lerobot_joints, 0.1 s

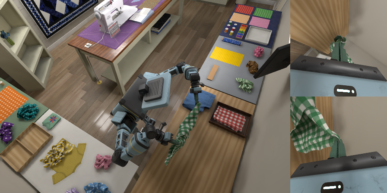R joints 151 59 -74 108 -93 80 -54, 537 -267 479, 79 23 -57, 54 17 82, 2. L joints 132 56 -69 106 108 -65 102, 541 169 387, 44 -66 -60, 51 -36 78, 2. Torso joints 373. Base. Camera 602 -644 1576, -33 46 -82, 87 49 -8
{"right_j1.pos": 151.5, "right_j2.pos": 58.8, "right_j3.pos": -74.4, "right_j4.pos": 107.7, "right_j5.pos": -92.8, "right_j6.pos": 80.1, "right_j7.pos": -53.7, "right_grip.pos": 2, "left_j1.pos": 131.9, "left_j2.pos": 55.8, "left_j3.pos": -68.5, "left_j4.pos": 105.6, "left_j5.pos": 107.7, "left_j6.pos": -65.0, "left_j7.pos": 102.3, "left_grip.pos": 2, "t1.pos": 372.7, "forward.pos": 0.0, "left.pos": 0.0, "turn_left.pos": 0.0}

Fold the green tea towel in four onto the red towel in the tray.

{"right_j1.pos": 152.7, "right_j2.pos": 56.1, "right_j3.pos": -73.1, "right_j4.pos": 104.9, "right_j5.pos": -93.1, "right_j6.pos": 78.6, "right_j7.pos": -55.1, "right_grip.pos": 3, "left_j1.pos": 129.2, "left_j2.pos": 57.2, "left_j3.pos": -69.2, "left_j4.pos": 108.3, "left_j5.pos": 106.6, "left_j6.pos": -59.6, "left_j7.pos": 108.3, "left_grip.pos": 0, "t1.pos": 372.9, "forward.pos": 0.2, "left.pos": -0.2, "turn_left.pos": 0.0}
